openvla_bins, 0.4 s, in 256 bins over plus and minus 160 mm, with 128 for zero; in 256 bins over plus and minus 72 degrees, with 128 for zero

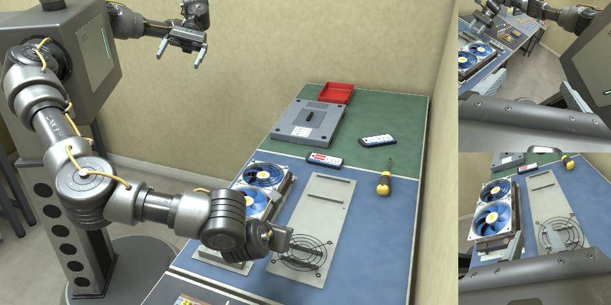R 110 176 881, 40 7 91, 89 19 -41, 46. L -157 -287 1173, -27 81 -52, -96 -26 9, 110. Base. Camera 717, -7 -84 -54

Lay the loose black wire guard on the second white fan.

136 149 128 128 127 127 107 128 128 128 128 128 128 255 128 128 128
